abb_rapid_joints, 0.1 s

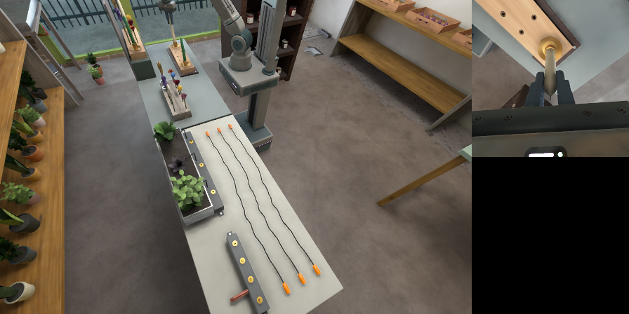R joints 53 35 -9 78 5 67 -110, 368 -497 219, 0 -1 -100, 75 -67 0, 16. Torso joints 551. Base. Camera 712 1116 873, -28 -48 -83, -88 47 4
MoveAbsJ [52.6,34.6,-8.5,78.5,4.7,67.0,-109.7], vmax, fine, tool0;
g_MoveTo 15.9;
Set_torso [550.8];
Set_base [0.0,0.0,0.0];

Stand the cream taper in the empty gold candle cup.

MoveAbsJ [52.7,35.3,-8.4,79.6,4.8,65.2,-109.8], vmax, fine, tool0;
g_MoveTo 12.8;
